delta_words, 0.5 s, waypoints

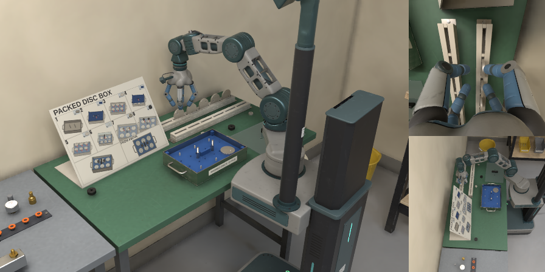R -98 913 1826, 1 100 -1, 2 1 100, 47, tips 0 -33 158, 33 0 158, 0 33 158, -33 0 158. Base. Camera 1022, 0 51 86, 100 0 0

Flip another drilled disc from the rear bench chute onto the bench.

R left 10 down 13 away 15 tipaway 1 cw 1 open 1t500500500i500500500m500500500r499500500 B500500500
